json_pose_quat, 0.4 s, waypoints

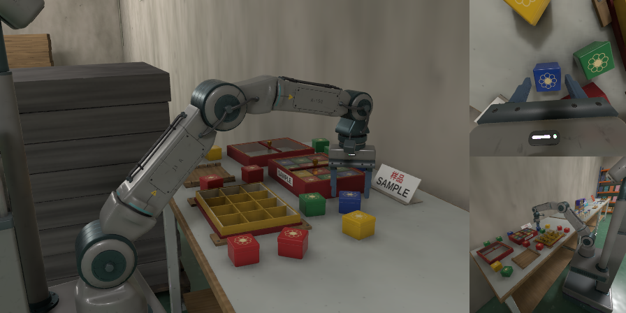R 667 -56 50, 1 1 -100, -74 67 0, 70. Base. Camera -89 -847 453, 46 85 -27, 88 -48 -3
{"arm": {"position": [0.667, -0.056, 0.050], "rotation": [0.004, -0.404, 0.915, 0.002], "gripper": 0.070}, "base": [0.000, 0.000, 0.000]}

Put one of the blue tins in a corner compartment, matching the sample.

{"arm": {"position": [0.667, -0.056, 0.044]}}
